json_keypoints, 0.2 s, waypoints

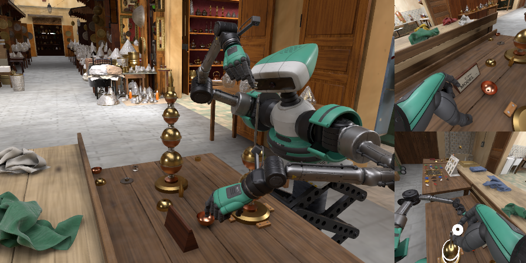R 401 106 461, -39 31 -87, 64 77 -1, 12, tips 15 27 124, 15 62 126, 7 45 63, -10 42 56, -22 42 51. L 561 233 112, -15 -39 -91, -94 35 0, 50, tips 15 -2 125, 15 -91 126, 7 -44 74, -10 -40 66, -21 -39 59. Base. Camera 950 877 578, -41 -87 -29, -91 42 2
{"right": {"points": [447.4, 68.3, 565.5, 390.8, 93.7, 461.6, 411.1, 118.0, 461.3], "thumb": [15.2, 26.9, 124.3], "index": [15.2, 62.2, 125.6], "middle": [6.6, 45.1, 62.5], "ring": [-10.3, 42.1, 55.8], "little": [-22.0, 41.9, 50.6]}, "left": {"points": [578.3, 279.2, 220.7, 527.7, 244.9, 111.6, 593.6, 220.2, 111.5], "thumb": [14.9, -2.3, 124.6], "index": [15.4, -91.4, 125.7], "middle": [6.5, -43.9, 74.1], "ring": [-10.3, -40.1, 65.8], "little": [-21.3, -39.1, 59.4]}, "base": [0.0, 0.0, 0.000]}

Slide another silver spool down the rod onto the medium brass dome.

{"right": {"points": [431.8, 79.6, 550.9, 380.2, 111.3, 446.8, 393.1, 126.6, 447.0], "thumb": [15.9, 38.5, 121.6], "index": [17.1, 51.0, 122.3], "middle": [6.5, 45.1, 62.4], "ring": [-10.1, 42.0, 56.1], "little": [-21.0, 40.1, 52.1]}, "left": {"points": [578.2, 279.1, 220.9, 527.7, 244.9, 111.7, 593.3, 219.8, 111.8], "thumb": [15.0, -2.4, 124.7], "index": [14.5, -92.0, 125.6], "middle": [6.6, -43.9, 74.2], "ring": [-10.4, -40.3, 65.9], "little": [-21.7, -39.6, 59.0]}, "base": [0.4, 0.2, -0.001]}
